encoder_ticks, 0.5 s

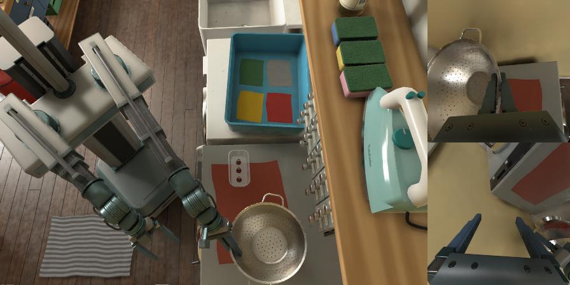R joints -4 18 61 0 -50 16, 682 -122 239, 64 5 -77, 14 97 18, 80. L joints -11 122 122 -7 -43 149, 857 34 259, 73 -5 -68, -50 -73 -47, 8. Torso joints 783. Camera 875 -4 1273, -31 24 -92, 71 70 -6
1998,18,61,2048,1479,2233,80,1923,122,122,1967,1553,3748,8,783

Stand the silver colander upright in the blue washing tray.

1998,18,61,2048,1479,2234,80,1956,98,98,2051,1558,3620,1,784
